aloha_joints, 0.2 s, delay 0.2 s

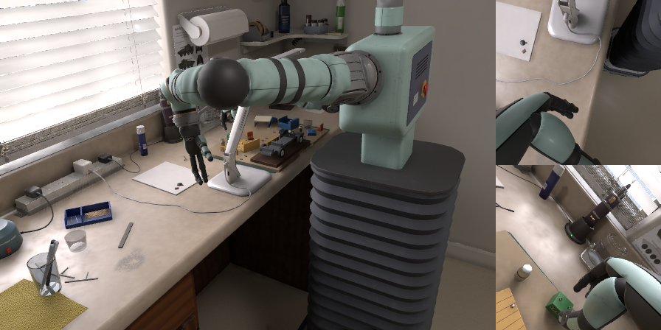R joints 42 16 -25 82 41 -92 59, 580 -116 55, 0 0 -100, 100 6 0, 20, tips 13 17 104, 13 61 105, 5 37 62. L joints 68 91 -74 115 134 -114 46, 300 399 171, -71 41 -57, -49 29 82, 81, tips 13 10 103, 18 -89 104, 3 -90 105. Torso joints 348. Base. Camera -274 1112 612, 49 -76 -43, -85 -52 -4
[1.185, 1.584, -1.296, 2.004, 2.347, -1.985, 0.804, 1.00, 0.013, 0.010, 0.103, 0.018, -0.089, 0.104, 0.003, -0.090, 0.105, 0.725, 0.282, -0.432, 1.436, 0.718, -1.613, 1.021, 0.24, 0.013, 0.017, 0.104, 0.013, 0.061, 0.105, 0.005, 0.037, 0.062, 0.348, 0.000, 0.000, 0.000]

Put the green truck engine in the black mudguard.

[1.184, 1.584, -1.296, 2.002, 2.347, -1.985, 0.803, 1.00, 0.013, 0.010, 0.103, 0.018, -0.089, 0.104, 0.003, -0.090, 0.105, 0.712, 0.280, -0.448, 1.419, 0.685, -1.570, 1.017, 0.24, 0.013, 0.016, 0.104, 0.013, 0.061, 0.105, 0.005, 0.037, 0.063, 0.348, 0.000, 0.000, 0.000]
